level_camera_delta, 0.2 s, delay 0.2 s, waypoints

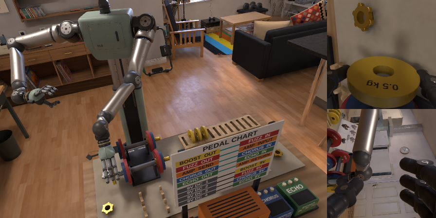R -642 611 1016, 98 -4 -19, -4 -100 1, 45, tips 0 -32 145, 23 31 146, 0 31 146, -23 31 147. L -320 877 690, 19 81 -56, -26 59 76, 78, tips 0 51 145, 23 -78 145, 0 -45 146, -23 -78 145. Base. Camera 980, -5 59 81, 100 8 0

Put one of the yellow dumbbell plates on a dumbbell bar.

R501500501500501500501t500500500i500500500m500500500r500501500 L511499504499500501485t500469496i500500500m500542490r500500500 B500500500
